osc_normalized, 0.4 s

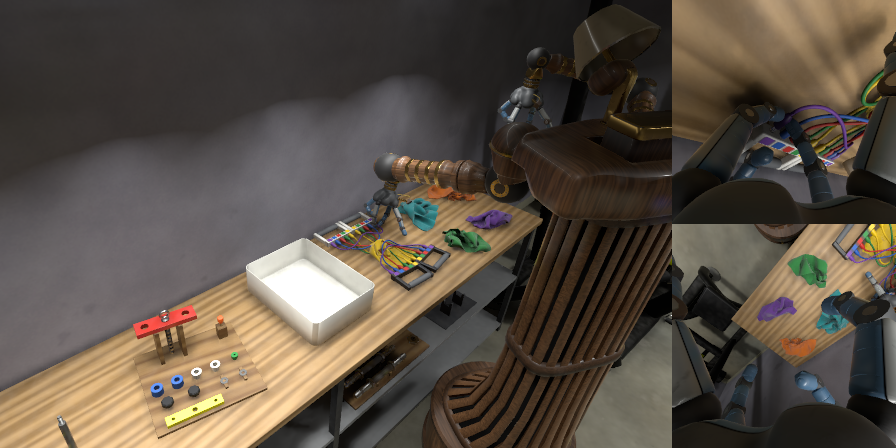R 570 -153 526, 0 0 -100, 88 47 0, 163, tips 0 -148 155, 79 1 179, 0 35 132, -80 0 179. L 750 338 19, -16 28 -95, -86 -51 -1, 163, tips 0 149 155, 12 0 178, 0 -34 132, -16 0 179. Base. Camera -903 1095 1170, 80 -26 -54, -28 -96 5

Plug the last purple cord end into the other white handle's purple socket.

[0.000, 0.000, 0.000, 0.000, 0.000, 0.000, -0.67, 0.000, 0.000, 0.000, 0.000, 0.000, 0.000, 0.000, 0.000, 0.000, 0.000, 0.000, 0.000, 0.020, 0.013, 0.000, 0.000, 0.000, 0.000, -0.67, 0.000, 0.000, 0.000, 0.000, 0.000, 0.000, 0.000, 0.000, 0.000, 0.000, 0.000, 0.000, 0.000, 0.000, 0.000]
